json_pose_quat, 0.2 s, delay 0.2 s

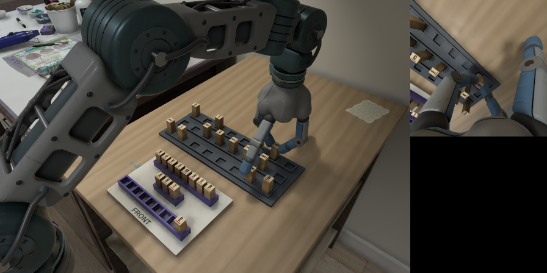R 694 -172 57, 0 0 -100, 0 -100 0, 11, tips 0 -14 157, 118 0 144, 0 16 157, -117 0 144. Base. Camera 236 -398 499, 54 53 -65, 68 -73 -3
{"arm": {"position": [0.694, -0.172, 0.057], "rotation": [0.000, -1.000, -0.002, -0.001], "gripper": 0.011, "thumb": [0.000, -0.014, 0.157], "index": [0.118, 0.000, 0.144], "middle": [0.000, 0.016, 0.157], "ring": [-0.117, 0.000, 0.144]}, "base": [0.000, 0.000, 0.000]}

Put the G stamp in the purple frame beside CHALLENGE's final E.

{"arm": {"position": [0.685, -0.170, 0.105], "rotation": [0.000, -1.000, -0.028, -0.001], "gripper": 0.000, "thumb": [0.000, -0.006, 0.153], "index": [0.106, 0.000, 0.152], "middle": [0.000, 0.002, 0.149], "ring": [-0.106, 0.000, 0.151]}}
